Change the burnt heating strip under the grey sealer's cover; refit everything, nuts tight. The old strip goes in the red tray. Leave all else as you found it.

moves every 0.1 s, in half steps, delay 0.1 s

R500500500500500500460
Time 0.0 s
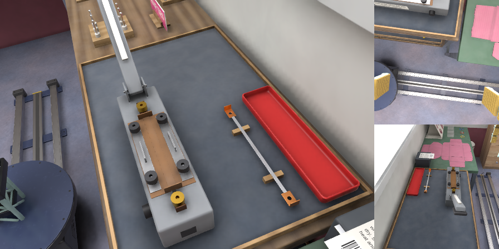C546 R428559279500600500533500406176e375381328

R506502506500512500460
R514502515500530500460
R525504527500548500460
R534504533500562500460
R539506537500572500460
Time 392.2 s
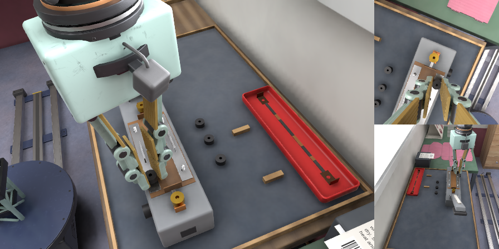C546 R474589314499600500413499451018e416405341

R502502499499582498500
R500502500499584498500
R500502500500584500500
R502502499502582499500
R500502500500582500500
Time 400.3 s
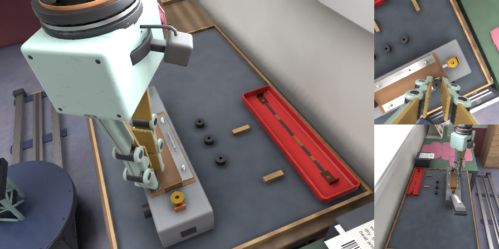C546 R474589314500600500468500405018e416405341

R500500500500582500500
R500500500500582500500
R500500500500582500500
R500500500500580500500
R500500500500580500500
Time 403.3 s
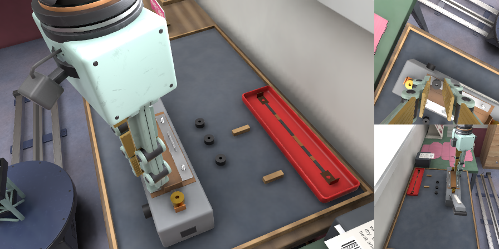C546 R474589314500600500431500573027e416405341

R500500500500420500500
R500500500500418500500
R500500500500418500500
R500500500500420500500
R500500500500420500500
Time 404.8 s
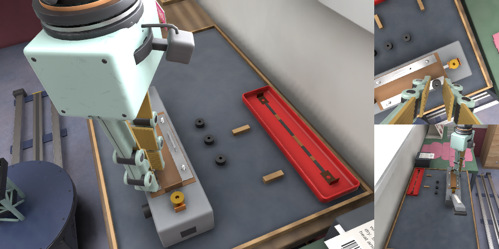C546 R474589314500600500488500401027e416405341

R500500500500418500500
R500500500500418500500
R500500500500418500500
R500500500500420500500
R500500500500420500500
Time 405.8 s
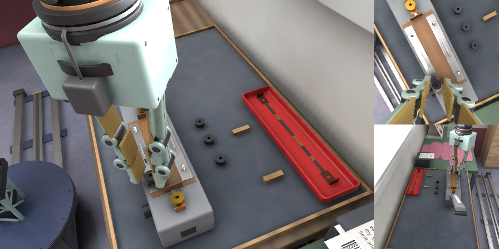C546 R474589314500600500598500482027e416405341

R500500500500418500500
R500500500500418500500
R500500500502428499500
R500500500502460499500
R500500500500488500500
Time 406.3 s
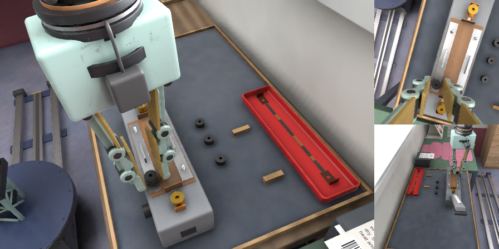C546 R474589314500600500585500552027e416405341

hold
R500500500500500500473
hold
hold
hold
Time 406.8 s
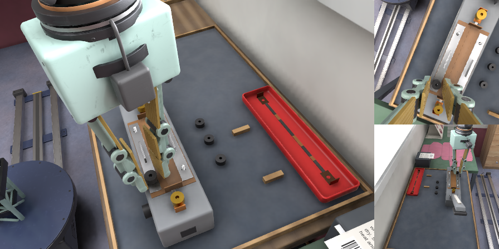C546 R474589314500600500582500557026e416405341

hold
hold
hold
hold
R500500500500534500500
R500500500500568500500
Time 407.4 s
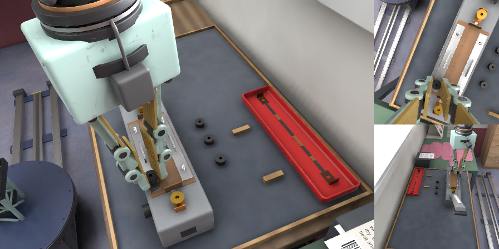C546 R474589314500600500583500555018e416405341

R500500500500582500500
R500500500500582500500
R500500500500582500500
R500500500500582500500
R500500500500580500500
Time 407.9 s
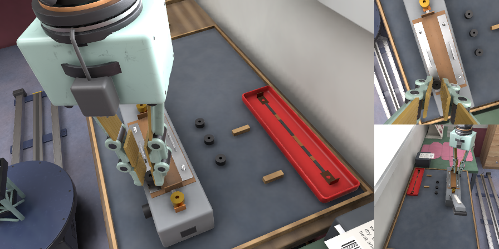C546 R474589314500600500599500483018e416405341

R500500500500580500500
R500500500500582500500
R500500500500582500500
R500500500500582500500
R500500500500582500500
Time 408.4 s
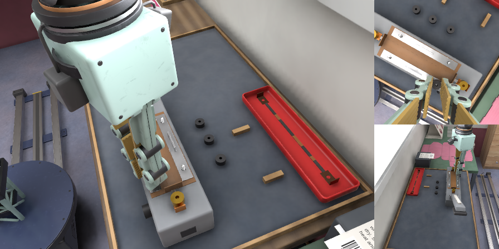C546 R474589314500600500566500425018e416405341

R500500500500582500500
R500500500500580500500
R500500500500580500500
R500500500500582500500
R500500500500582500500
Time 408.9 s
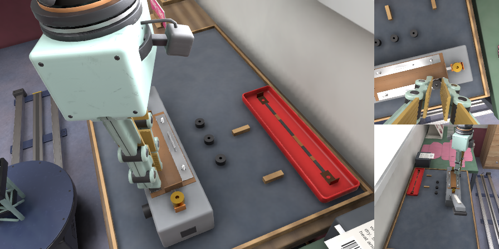C546 R474589314500600500490500401018e416405341

R500500500500582500500
R500500500500580500500
R500500500501580502500
R500500500501582502500
R500500500500582500500
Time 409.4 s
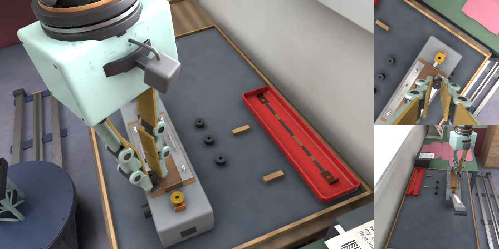C546 R474589314500600500430500429018e416405341

R500500500499582498500
R500500500500582500500
R500500500500582500500
R500500500500580500500
R500500500500580500500
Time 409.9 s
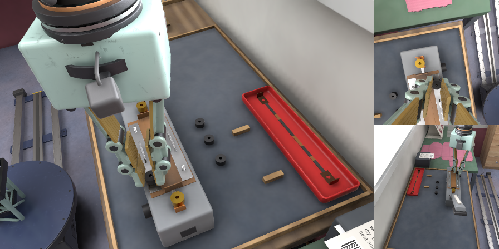C546 R474589314500600500400500505018e416405341

R500500500502582499500
R500500500500582500500
R500500500500582500500
R500500500500582500500
R500500500502582499500
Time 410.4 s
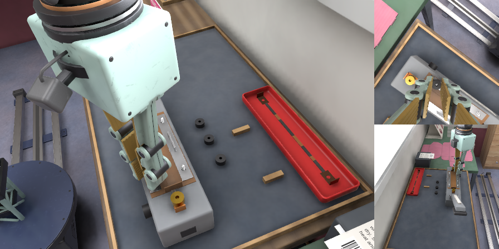C546 R474589314500600500430500572018e416405341

R500500500500580500500
R500500500500580500500
R500500500500582500500
R500500500500582500510
R500500500500560500500
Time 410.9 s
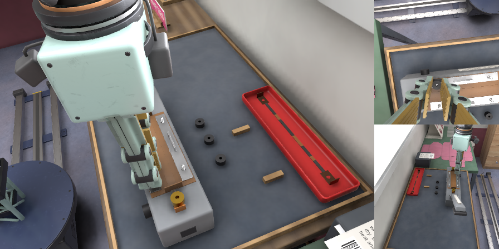C546 R474589314500600500498500600018e416405341

R500500500500528500500
hold
hold
R500500500500478500500
R500500500500446500500
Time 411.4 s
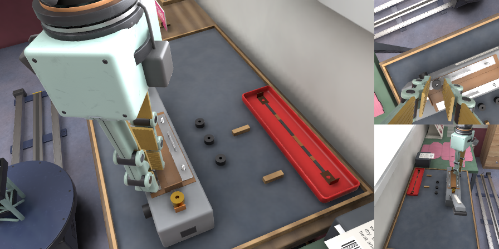C546 R474589314500600500517500599028e416405341

R500500500500424500500
R500500500500418500500
R500500500500418500500
R500500500500418500500
R500500500500418500500
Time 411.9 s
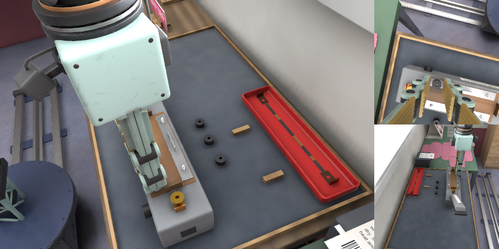C546 R474589314500600500450500587028e416405341

R500500500500418500500
R500500500500418500500
R500500500500420500500
R500500500500420500500
R500500500500418500500
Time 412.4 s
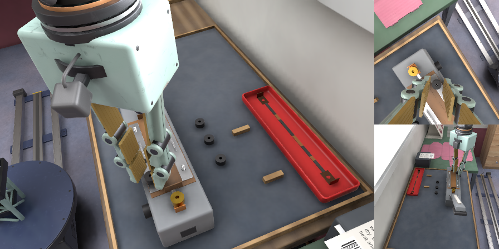C546 R474589314500600500404500529028e416405341

R500500500500418500500
R500500500500420500500
R500500500500420500500
R500500500500418500500
R500500500500418500500
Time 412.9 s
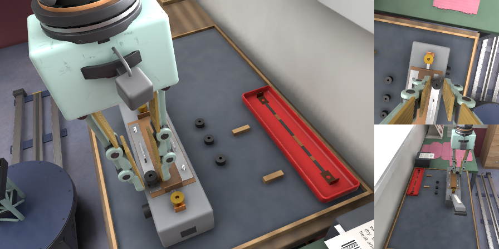C546 R474589314500600500410500455028e416405341

R500500500500418500500
R500500500500418500500
R500500500500418500500
R500500500500422500500
R500500500500446500500
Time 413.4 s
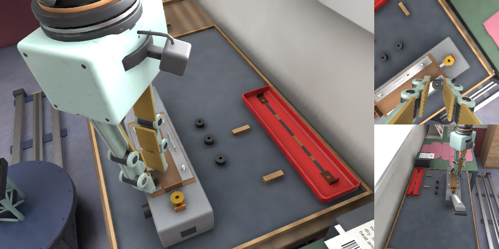C546 R474589314500600500466500406028e416405341

hold
hold
R500500500500500500472
hold
hold
hold
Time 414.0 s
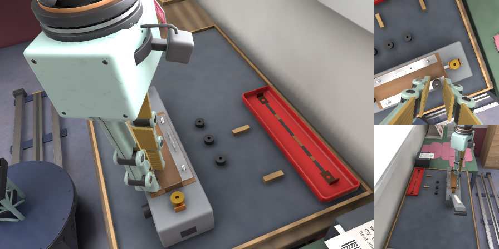C546 R474589314500600500483501402024e416405340

hold
hold
hold
hold
R500500500500536500500
R500500500500570500500
